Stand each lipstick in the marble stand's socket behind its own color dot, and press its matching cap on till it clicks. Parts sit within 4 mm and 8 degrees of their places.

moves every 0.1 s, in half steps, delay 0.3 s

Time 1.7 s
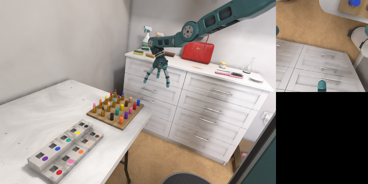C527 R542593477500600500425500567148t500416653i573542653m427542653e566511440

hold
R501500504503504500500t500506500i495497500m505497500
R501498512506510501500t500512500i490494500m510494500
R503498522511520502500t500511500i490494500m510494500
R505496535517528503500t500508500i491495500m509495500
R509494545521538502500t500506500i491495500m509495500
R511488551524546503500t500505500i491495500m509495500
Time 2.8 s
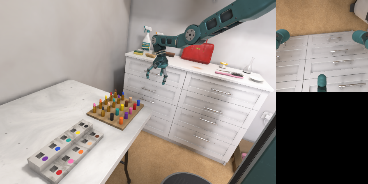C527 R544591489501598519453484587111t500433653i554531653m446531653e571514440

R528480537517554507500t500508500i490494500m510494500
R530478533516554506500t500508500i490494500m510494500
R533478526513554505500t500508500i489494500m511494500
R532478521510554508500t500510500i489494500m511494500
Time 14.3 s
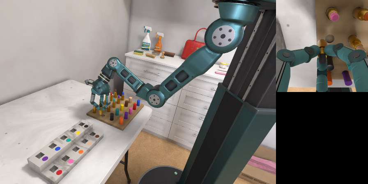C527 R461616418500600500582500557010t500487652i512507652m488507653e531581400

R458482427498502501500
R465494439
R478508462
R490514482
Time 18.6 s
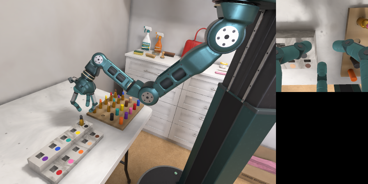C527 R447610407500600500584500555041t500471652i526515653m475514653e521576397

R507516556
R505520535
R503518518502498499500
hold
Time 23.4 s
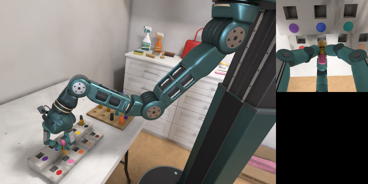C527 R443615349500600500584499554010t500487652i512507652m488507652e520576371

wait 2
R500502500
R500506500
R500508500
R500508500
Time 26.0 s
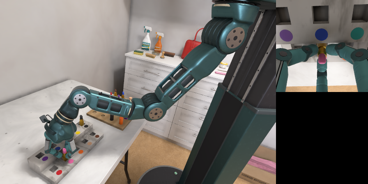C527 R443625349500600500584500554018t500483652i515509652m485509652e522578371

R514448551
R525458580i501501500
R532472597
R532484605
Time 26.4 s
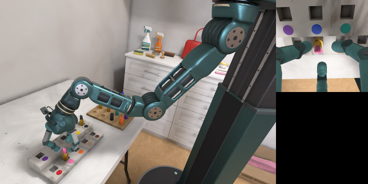C527 R444616352500600500584500554040t500472652i524514653m475514652e522578372

R533492606502498499500
R532494605
R532494605
R532492605500498500500
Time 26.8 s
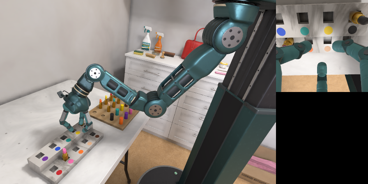C527 R450611371500600500584501554041t500471652i525514652m475515652e525581380

R532494605
R532494605
R532494605
R532494605502498499500
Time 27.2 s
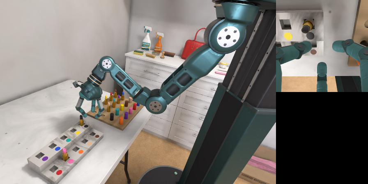C527 R458609396499600500583501555041t500471652i525514652m475515652e529582390

R532498605
R530502601
R525514585
R520522567
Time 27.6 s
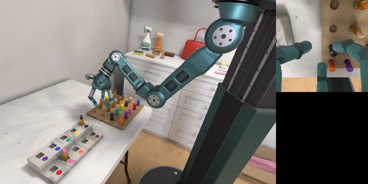C527 R465608419499600500583501556041t500471652i525514652m475515652e531581400

R513528540
R505526518
R502516503
hold
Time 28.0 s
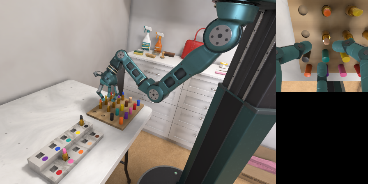C527 R470611436500600500583500556041t500471652i525514652m475515652e533580408

hold
hold
R498516501t500504500i496497500m504498500
R498534501
R500542500t500504500i496497500m504498500
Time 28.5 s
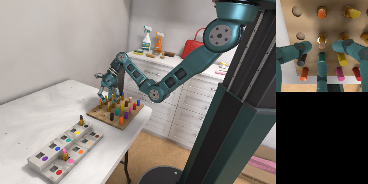C527 R470614437500600500583500556041t500471652i525514652m475515652e534580409

R500540500t500504500i495497500m504498500
R500530500t500504500m504498500
R500520500t500504500i495497500m504498500
Rt500504500i495497500m504498500
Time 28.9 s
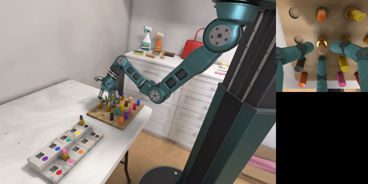C527 R470620437500600500583500556033t500475652i521512653m478513652e535581408

Rt500504500i495497500m504498500
Rt500504500i495497500m504498500
R502500499t500504500i495497499m504498500
Rt500504500i495497499m504498500
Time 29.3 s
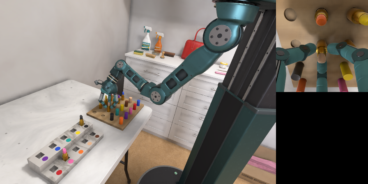C527 R470625437500600500583500556023t500480652i517510653m482510652e536581407

Rt500502500i499500500m501500500
Rt500504498i494496497m506496497
R499498498t500508495i487493492m512493492
R499484498t500512494i483490489m517490490
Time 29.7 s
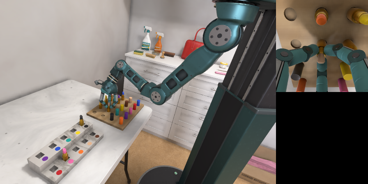C527 R470625437500600500583500556013t500485652i511507653m486508653e536581407

R498468494
R493456473i485491491m515491491
R488454448499500498500
R480464423
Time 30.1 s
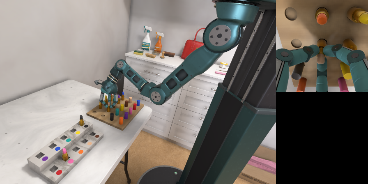C527 R470623437500600500583500556010t500486652i510506652m487507652e536581407

R477476408
R477484401500502500500
R476488400
R476490400
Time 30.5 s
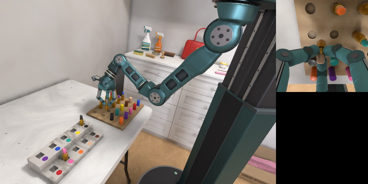C527 R468615429500600500583500556010t500486652i510506652m487507652e534582404

R474490401500502500500
R474492401
R476494400
R477500404498502501500
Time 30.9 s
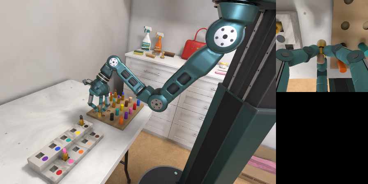C527 R463612405500600500583500556010t500486652i510506652m487507652e532583394

R478510410
R484526428
R490538451
R494538475
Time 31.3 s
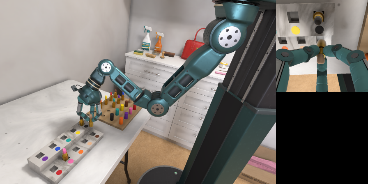C527 R457611384500600501584499554010t500486652i510506652m487507652e530583386

R499528491
R500514500
hold
hold
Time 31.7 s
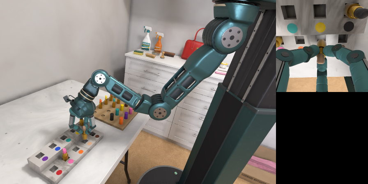C527 R455617373500600500584500554010t500486652i510506652m487507652e531584381

hold
R500502500
R500504503
R500508503
R498510501
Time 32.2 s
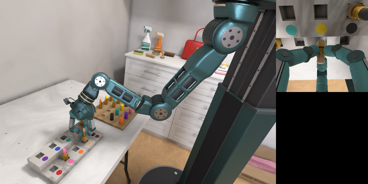C527 R455619372500600500584500554010t500486652i510506652m487507652e531584381

R500512500
R500510500
R500510500
R500512500
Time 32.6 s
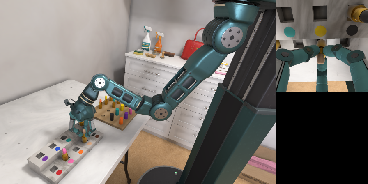C527 R454621373500600500584500554010t500486652i510506652m487507652e532584381

R500512500
R500512500
R500510500
hold
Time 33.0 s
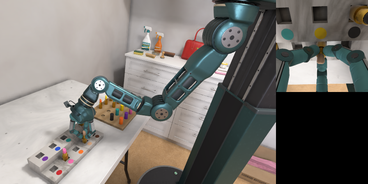C527 R454624373500600500584500554010t500486652i510506652m487507652e532585381

hold
R500504500t500508496i490494494m511493494
Rt500502499i497498499m503498499
Rt500499500i501500500m499500500
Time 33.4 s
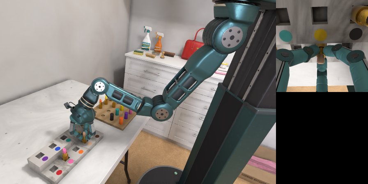C527 R454625373500600500584500554010t500486652i510506652m487507652e533585381

Rt500499500i501501500m499501500
Rt500498500i501501500m499501500
R502498499t500498500i502501500m498501500
R502488499t500493500i507504500m495503500
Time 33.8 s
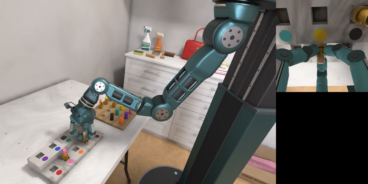C527 R454625373500600500584500554012t500485652i511506652m486508652e533585381

R500478500t500488500i512507500m490506500
R498458504i512507500
R500440510
R500430532
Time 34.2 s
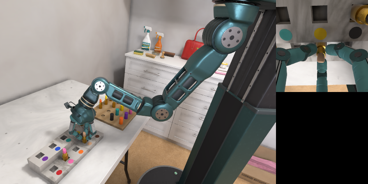C527 R455625373500600500584500554019t500481652i514508652m484510652e533585381

R502432555
R502452579
R503474595
R504492603500498500500
